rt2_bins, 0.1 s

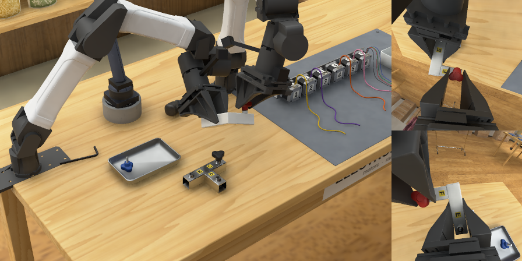R 325 61 145, 84 -31 -45, -15 -92 36, 25. L 333 119 168, 10 -35 -93, 10 93 -34, 29. Camera 1216 -700 986, -63 49 -60, 60 80 2

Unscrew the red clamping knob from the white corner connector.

0 128 128 128 128 128 128 205 128 128 128 105 143 159 167
